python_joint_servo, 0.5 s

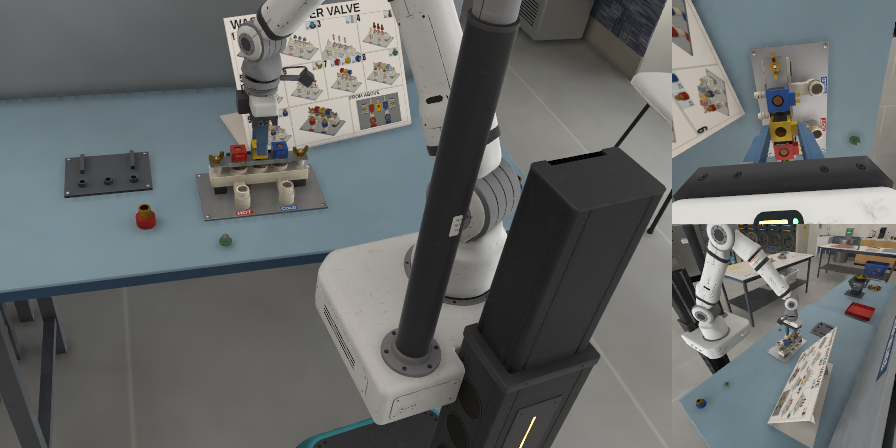R joints -26 26 115 0 39 123, 485 205 110, 0 0 -100, -99 13 0, 38. Torso joints 526. Base. Camera -607 564 893, 68 -34 -65, -38 -92 9
arm.servo_j([-0.448, 0.458, 2.008, 0.005, 0.675, 2.148])
arm.gripper.move(0.038)
torso.move(0.526)
base.move(0.000, 0.000, 0.000)

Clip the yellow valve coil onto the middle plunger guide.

arm.servo_j([-0.448, 0.482, 2.011, 0.006, 0.647, 2.147])
arm.gripper.move(0.000)
